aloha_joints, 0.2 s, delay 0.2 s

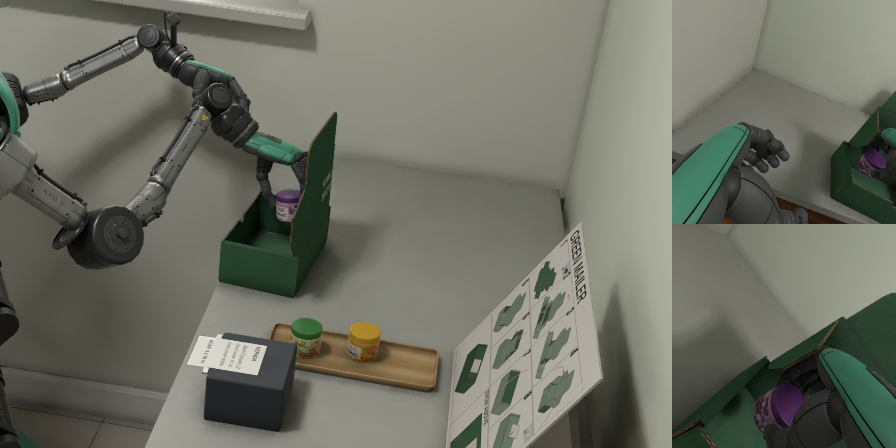R joints 53 10 -38 91 -13 -97 44, 631 -129 100, 16 -26 -95, 92 -32 24, 41, tips 15 20 124, 21 75 125, 4 77 125, -12 70 122, -28 72 109. L joints 37 31 -10 99 71 -66 36, 589 137 155, -3 -83 -56, -100 3 1, 56, tips 15 -12 124, 21 -82 125, 4 -83 125, -13 -83 122, -28 -84 109. Torso joints 221. Base. Camera -79 -1797 975, 39 80 -45, 92 -38 11
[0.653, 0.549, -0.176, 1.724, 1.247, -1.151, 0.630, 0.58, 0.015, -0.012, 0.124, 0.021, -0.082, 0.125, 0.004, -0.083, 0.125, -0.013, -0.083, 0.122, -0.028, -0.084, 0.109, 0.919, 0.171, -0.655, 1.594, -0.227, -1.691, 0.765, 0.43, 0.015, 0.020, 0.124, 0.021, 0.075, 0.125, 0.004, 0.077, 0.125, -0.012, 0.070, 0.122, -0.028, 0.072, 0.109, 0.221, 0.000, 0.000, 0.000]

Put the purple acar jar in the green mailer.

[0.654, 0.549, -0.176, 1.725, 1.247, -1.152, 0.631, 0.58, 0.015, -0.011, 0.124, 0.021, -0.083, 0.126, 0.004, -0.082, 0.125, -0.013, -0.083, 0.122, -0.028, -0.085, 0.109, 0.869, 0.214, -0.720, 1.557, -0.218, -1.606, 0.861, 0.26, 0.015, 0.029, 0.123, 0.021, 0.070, 0.125, 0.004, 0.074, 0.125, -0.012, 0.070, 0.122, -0.028, 0.072, 0.109, 0.220, 0.000, 0.000, 0.000]
